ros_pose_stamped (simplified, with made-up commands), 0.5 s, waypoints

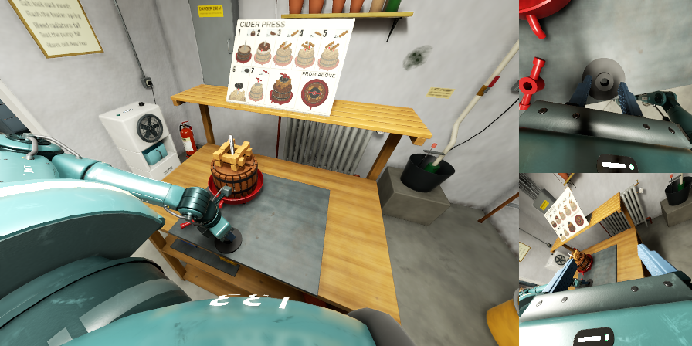R 236 -302 524, 82 46 -33, 32 -86 -39, 110. L 307 301 71, 29 -6 -96, -22 -98 0, 48. Base. Head 32 40. Camera 101 44 587, 65 40 -65, 53 -85 0
right_pose: {position: {x: 0.2359, y: -0.3019, z: 0.5236}, orientation: {x: -0.814, y: -0.032, z: -0.517, w: 0.263}}
right_gripper: {position: 0.1100}
left_pose: {position: {x: 0.3068, y: 0.3005, z: 0.0709}, orientation: {x: 0.983, y: -0.111, z: 0.149, w: 0.015}}
left_gripper: {position: 0.0481}
base: {forward: 0.0000, left: 0.0000, turn_left: 0.000}
head: {pan: 0.553, tilt: 0.704}

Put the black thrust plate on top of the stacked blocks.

right_pose: {position: {x: 0.2361, y: -0.3018, z: 0.5236}, orientation: {x: -0.814, y: -0.032, z: -0.517, w: 0.263}}
left_pose: {position: {x: 0.3074, y: 0.3010, z: 0.0376}, orientation: {x: 0.983, y: -0.110, z: 0.147, w: 0.015}}
base: {forward: -0.0004, left: 0.0000, turn_left: 0.000}
